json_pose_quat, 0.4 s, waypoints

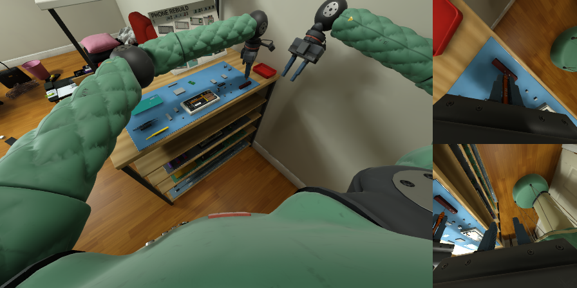R 614 -456 157, -20 46 -86, -91 -41 0, 34. L 792 -352 77, 1 0 -100, -82 58 -1, 12. Base. Camera 131 -25 505, 54 -13 -83, -24 -97 0
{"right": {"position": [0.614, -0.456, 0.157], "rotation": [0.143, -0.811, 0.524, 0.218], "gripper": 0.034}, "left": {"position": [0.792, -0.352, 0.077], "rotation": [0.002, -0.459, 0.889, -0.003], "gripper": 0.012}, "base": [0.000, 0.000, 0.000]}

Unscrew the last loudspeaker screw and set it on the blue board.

{"left": {"position": [0.792, -0.352, 0.075], "rotation": [-0.002, -0.462, 0.887, -0.001], "gripper": 0.000}, "base": [0.000, 0.001, -0.001]}
